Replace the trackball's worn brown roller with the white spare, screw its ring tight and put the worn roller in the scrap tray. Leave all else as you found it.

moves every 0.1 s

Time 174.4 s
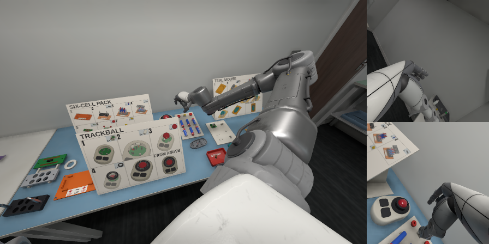C544 R495619412487595529436469571043t512510634i516591635m507547580r489544571e593540354 L355531227406509533533500594104t509510633i525388635m506387635r489387631e393610241 E454543

hold
hold
hold
hold
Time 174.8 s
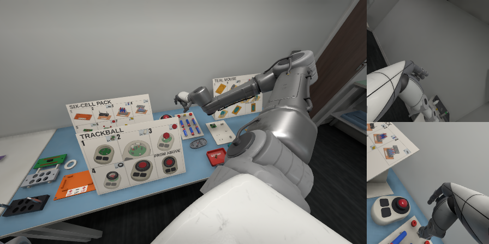C544 R495619412487595529436469571043t512510634i516591635m507547580r489544571e593540354 L355531227406509533533500594104t509510633i525388635m506387635r489387631e393610241 E454543

hold
hold
hold
hold
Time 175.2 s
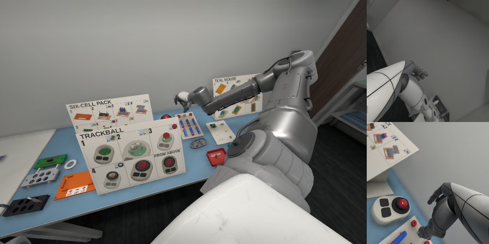C544 R495619412487595529436469571043t512510634i516591635m507547580r489544571e593540354 L355531227406509533533500594104t509510633i525388635m506387635r489387631e393610241 E454543

done
